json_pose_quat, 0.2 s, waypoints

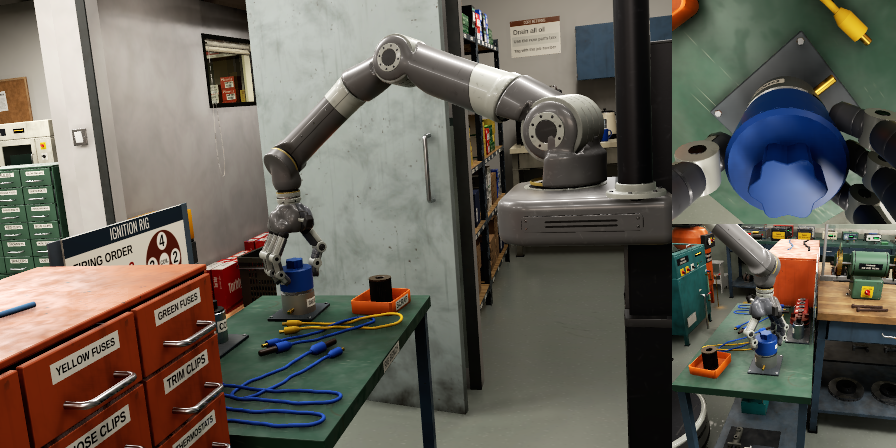R 723 -195 108, 0 0 -100, 65 76 0, 77, tips 0 -49 176, 30 41 178, 0 51 178, -30 42 178. Base. Camera -45 1403 502, 37 -91 -16, -93 -36 -9
{"arm": {"position": [0.723, -0.195, 0.108], "rotation": [0.001, 0.347, 0.938, 0.000], "gripper": 0.077, "thumb": [0.000, -0.049, 0.176], "index": [0.030, 0.041, 0.178], "middle": [0.000, 0.051, 0.178], "ring": [-0.030, 0.042, 0.178]}, "base": [0.000, 0.000, 0.000]}

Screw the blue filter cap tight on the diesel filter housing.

{"arm": {"position": [0.724, -0.194, 0.107], "rotation": [0.000, 0.699, 0.715, -0.001], "gripper": 0.063, "thumb": [0.000, -0.019, 0.169], "index": [0.030, 0.030, 0.176], "middle": [0.000, 0.029, 0.175], "ring": [-0.030, 0.030, 0.176]}}
